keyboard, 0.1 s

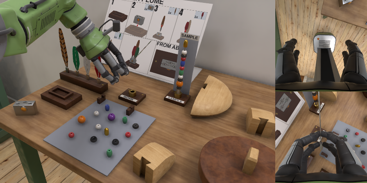R -42 305 583, 58 81 3, -1 5 -100, 0, tips 18 -6 145, 18 4 144, -18 10 146, -18 -11 146. L -435 278 406, 0 100 0, 96 0 -29, 126, tips 18 74 147, 18 -74 147, -18 -74 147, -18 74 147. Base. Camera 405, 2 53 85, 100 -3 0

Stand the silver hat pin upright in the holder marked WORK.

R> d3 r1 w2 q3 l3
